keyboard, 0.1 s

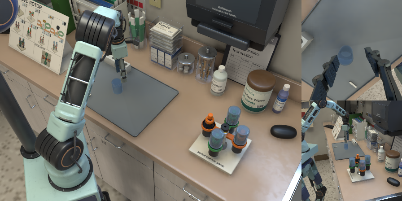R -160 943 996, 0 100 -1, 37 -1 -93, 63. Base. Camera 1077, -2 75 66, 100 3 0

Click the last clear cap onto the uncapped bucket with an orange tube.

> a8 f7 w4
